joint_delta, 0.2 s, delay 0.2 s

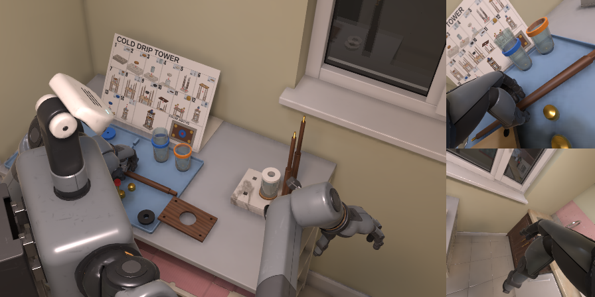R joints 79 94 -65 133 75 -69 64, 542 -224 1279, 0 0 -100, 100 0 0, 96, tips 17 -13 122, 29 106 123, 6 107 125, -18 107 121. L joints -34 16 16 98 11 -37 24, 277 550 801, 0 0 -100, -78 -63 0, 30, tips 17 -23 123, 26 -70 125, 6 -70 125, -15 -70 121. Torso joints 809. Base. Camera -14 -780 2315, 30 62 -72, 91 -40 3

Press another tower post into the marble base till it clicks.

L500500500500500500500487t500494501i500507500m500509500r501510500 B500500500
